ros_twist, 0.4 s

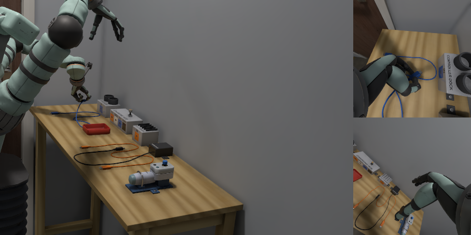R 456 -100 428, 0 0 -100, 100 0 0, 81, tips 13 -10 103, 18 89 104, 3 90 105. L 560 368 77, 65 -9 -76, 48 -73 49, 4, tips 16 -27 91, 15 -48 92, 5 -38 52. Base. Camera -113 -1581 614, 49 83 -27, 87 -49 9

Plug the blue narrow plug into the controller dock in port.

right_twist: {linear: {x: 0.000, y: 0.000, z: 0.000}, angular: {x: 0.00, y: 0.00, z: 0.00}}
right_gripper: {position: 0.081}
right_thumb: {thumb_x: 0.000, thumb_y: 0.000, thumb_z: 0.000}
right_index: {index_x: 0.000, index_y: 0.000, index_z: 0.000}
right_middle: {middle_x: 0.000, middle_y: 0.000, middle_z: 0.000}
left_twist: {linear: {x: 0.043, y: 0.072, z: -0.073}, angular: {x: 0.96, y: 0.24, z: -1.11}}
left_gripper: {position: 0.000}
left_thumb: {thumb_x: 0.000, thumb_y: 0.000, thumb_z: 0.000}
left_index: {index_x: 0.000, index_y: 0.000, index_z: 0.000}
left_middle: {middle_x: 0.000, middle_y: 0.000, middle_z: 0.000}
cmd_vel: {linear: {x: 0.000, y: 0.000}, angular: {z: 0.000}}
